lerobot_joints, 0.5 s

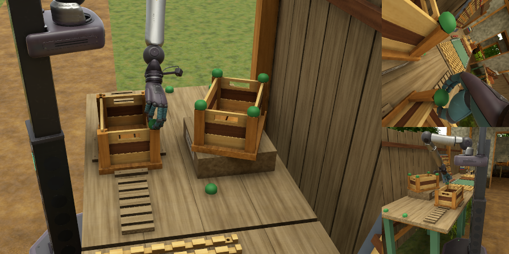R joints -12 83 -36 119 17 -3 68, 250 -249 187, -31 0 -95, 0 -100 0, 41, tips 14 19 124, 23 75 125, 6 75 125, -10 42 58, -22 41 52. Torso joints 996. Base. Camera -212 -1546 977, 36 78 -51, 91 -42 1
{"j1.pos": -11.7, "j2.pos": 83.2, "j3.pos": -36.4, "j4.pos": 119.5, "j5.pos": 16.7, "j6.pos": -2.7, "j7.pos": 68.3, "grip.pos": 43, "thumb_x.pos": 13.8, "thumb_y.pos": 18.9, "thumb_z.pos": 123.9, "index_x.pos": 23.1, "index_y.pos": 75.2, "index_z.pos": 125.1, "middle_x.pos": 5.9, "middle_y.pos": 74.7, "middle_z.pos": 125.1, "ring_x.pos": -9.7, "ring_y.pos": 42.5, "ring_z.pos": 57.8, "little_x.pos": -22.0, "little_y.pos": 41.1, "little_z.pos": 52.3, "t1.pos": 995.7, "forward.pos": 0.0, "left.pos": 0.0, "turn_left.pos": 0.0}

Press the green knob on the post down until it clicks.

{"j1.pos": -4.5, "j2.pos": 77.3, "j3.pos": -33.6, "j4.pos": 128.0, "j5.pos": 12.9, "j6.pos": -21.2, "j7.pos": 71.9, "grip.pos": 45, "thumb_x.pos": 14.2, "thumb_y.pos": 17.5, "thumb_z.pos": 123.9, "index_x.pos": 23.1, "index_y.pos": 76.2, "index_z.pos": 125.1, "middle_x.pos": 5.9, "middle_y.pos": 76.2, "middle_z.pos": 125.0, "ring_x.pos": -9.7, "ring_y.pos": 39.6, "ring_z.pos": 64.6, "little_x.pos": -21.0, "little_y.pos": 39.1, "little_z.pos": 58.3, "t1.pos": 996.5, "forward.pos": -0.2, "left.pos": 0.0, "turn_left.pos": 0.0}
